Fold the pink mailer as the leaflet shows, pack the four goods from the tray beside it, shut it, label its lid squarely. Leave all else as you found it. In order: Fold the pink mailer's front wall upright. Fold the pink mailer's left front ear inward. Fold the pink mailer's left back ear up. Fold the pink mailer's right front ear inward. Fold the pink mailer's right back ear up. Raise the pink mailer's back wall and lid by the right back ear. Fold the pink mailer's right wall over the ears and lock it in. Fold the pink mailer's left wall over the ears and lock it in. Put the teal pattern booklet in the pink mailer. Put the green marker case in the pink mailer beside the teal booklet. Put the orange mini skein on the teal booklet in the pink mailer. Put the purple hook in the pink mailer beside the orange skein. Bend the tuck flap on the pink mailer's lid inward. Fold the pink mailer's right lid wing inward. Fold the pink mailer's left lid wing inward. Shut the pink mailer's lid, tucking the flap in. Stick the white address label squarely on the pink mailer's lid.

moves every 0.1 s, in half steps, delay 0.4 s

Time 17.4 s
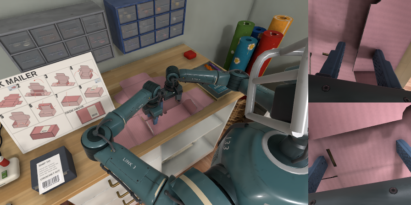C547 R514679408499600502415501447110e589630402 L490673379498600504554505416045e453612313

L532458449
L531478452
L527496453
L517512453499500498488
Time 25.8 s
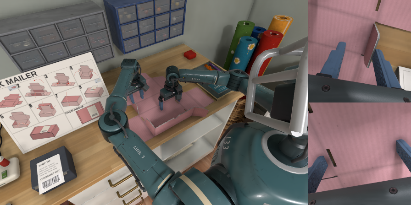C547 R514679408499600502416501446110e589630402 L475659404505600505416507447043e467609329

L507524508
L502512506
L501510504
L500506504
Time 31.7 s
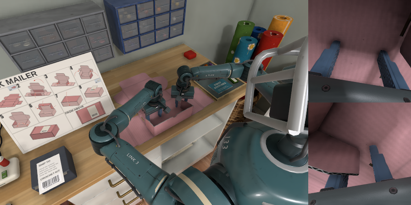C547 R526675399501600500400501500032e599621406 L492677384499600503416501446061e456614318

R507504463498468501500
R506504481500484500500
hold
hold
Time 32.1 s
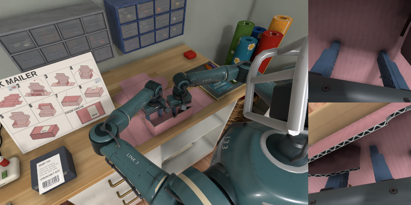C547 R523675386500600500408500460032e596621405 L492677384499600503416501446061e456614318

hold
hold
R496502508
R493502533
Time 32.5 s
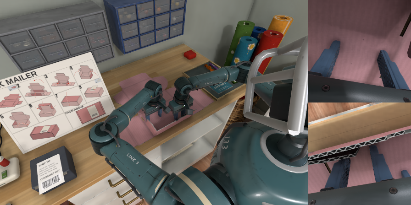C547 R524675382500600501413500451032e596621405 L492677384499600503416501446061e456614318

R490502559498500501512
R504502580
R525500583500498500500
R539490569500494500500
R540482555500490500500
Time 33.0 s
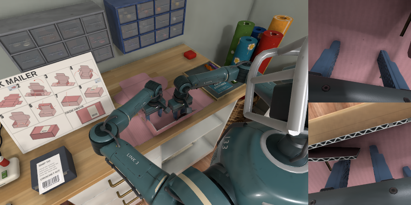C547 R523675388500600500413500451037e596621405 L492677384499600503416501446061e456614318

R515484558
R484494572
R473500598497500503500
R480504618496498506500
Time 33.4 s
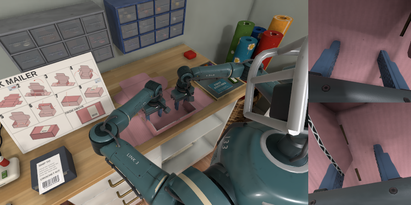C547 R530673402500600500415500447044e605619407 L492677384499600503416501446061e456614318

R493506624495500508500
R498510610495500508500
R500528575
R498544541499500503500
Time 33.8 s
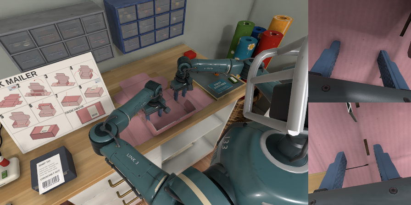C547 R527671421498600498416497446044e602618407 L492677384499600503416501446061e456614318

R497546516
R498534507
R497522503
hold
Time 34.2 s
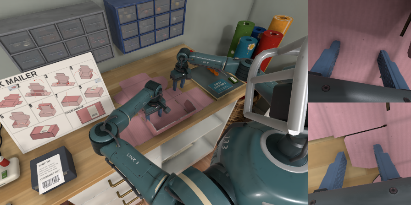C547 R527676437494600495416492446044e598620406 L492677384499600503416501446061e456614318

hold
R492508496
R486506492
R483506489
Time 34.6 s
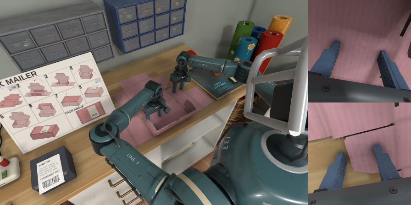C547 R528679437494600496416493446044e598622406 L492677384499600503416501446061e456614318

R487504494
R490496495
R490488495
R486474492
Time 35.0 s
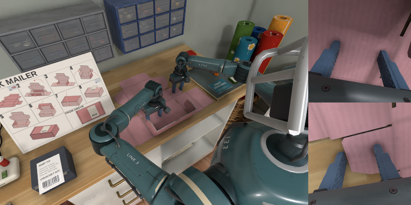C547 R526679436494600497416493447045e597622405 L492677384499600503416501446061e456614318

R481464490
R472452483
R461448476
R449452468
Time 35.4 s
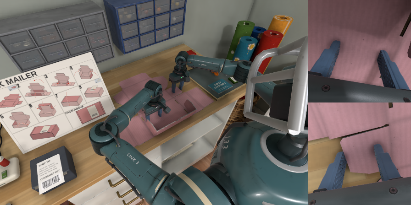C547 R526676436495600497416494447045e597620406 L492677384499600503416501446061e456614318

R444468463
R444498463
R444526465
R441544462
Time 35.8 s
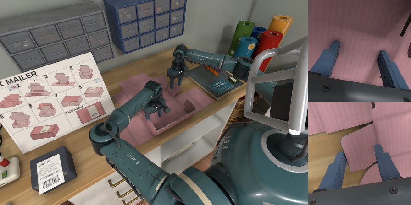C547 R521665433495600497416494447045e592615405 L492677384499600503416501446061e456614318

R438560459
R447582467
R466596478
R489592493
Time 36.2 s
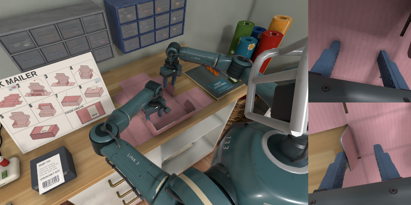C547 R510661426494600498416494446044e583612402 L492677384498600504416501446061e456614318

R483550494
R489526498
hold
hold
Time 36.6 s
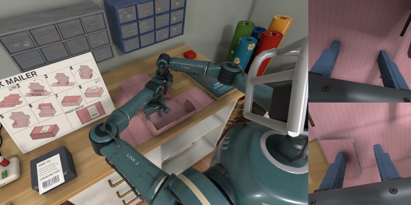C547 R501675420494600496416493446044e575619398 L492677384499600503416500446061e456614318

R496506501
R502490506
R509468512
R525452521
R538454528
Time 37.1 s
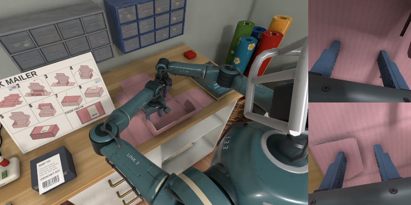C547 R500677419494600497416493447045e575620397 L492677384499600503416501446061e456614318

R542468531
R537482531498500501476
R526498531500500496500
R519506533504500492500
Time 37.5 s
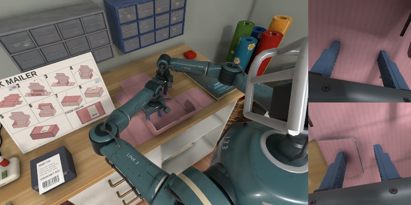C547 R504669422494600496416493446044e580616400 L492677384499600503416501446061e456614318

R513512534505500490500
R512512532505500492500
R506508521
R502504510501500497500
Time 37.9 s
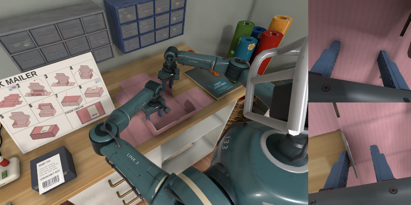C547 R511666428495600497416494447026e584615402 L492677384499600503416501446061e456614318

hold
hold
hold
hold
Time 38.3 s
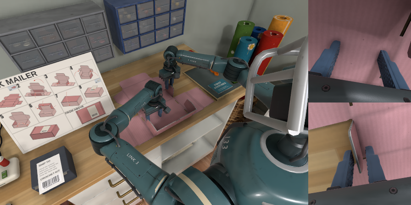C547 R514667432499600500416499446020e582614401 L492677384499600503416501446061e456614318

R500506504
hold
hold
R497506503
hold
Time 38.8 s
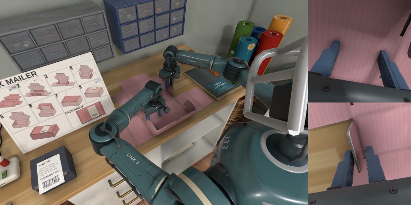C547 R514667432500600500416500446020e582614401 L492677384499600503416501446061e456614318

hold
R499504503500500500497
hold
hold
R498504505500500500497
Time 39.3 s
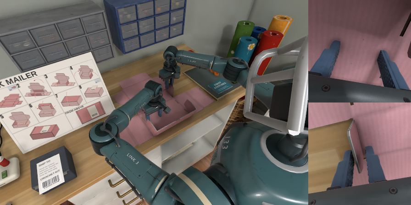C547 R514667432500600500416500446020e582614401 L492677384499600503416501446061e456614318

hold
R499504503499500498497
hold
R497502503498500501497
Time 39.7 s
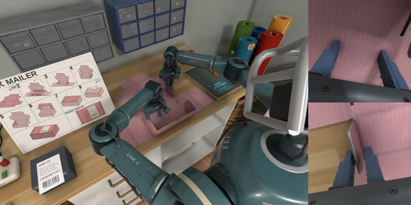C547 R514667432500600500416500446014e582615401 L492677384499600503416501446061e456614318

hold
R498504505500500500497
hold
hold
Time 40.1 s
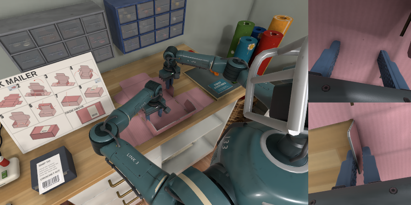C547 R514667432500600500416500446007e582614401 L492677384499600503416501446061e456614318

hold
hold
R502496495512500508507
R510488486525500516500
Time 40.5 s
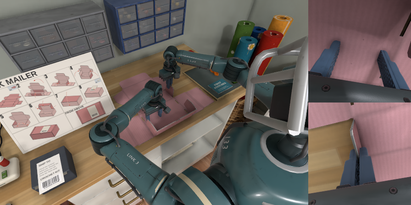C547 R514667432500600500416500446003e582614401 L492677384499600503416501446061e456614318

R515484477532500522500
R518486474531500520500
R518488470531500520500 L497534499
R518492468529498519507
R520496463520498514500
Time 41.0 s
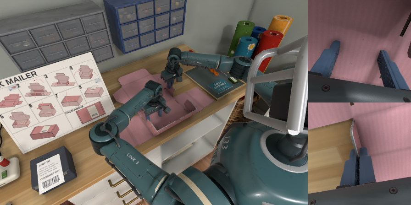C547 R516665430490598517415500447003e595614405 L492677384499600503415501447061e456614318

R521502460511498507507
R521510460503498503500
R521516460
R521524460
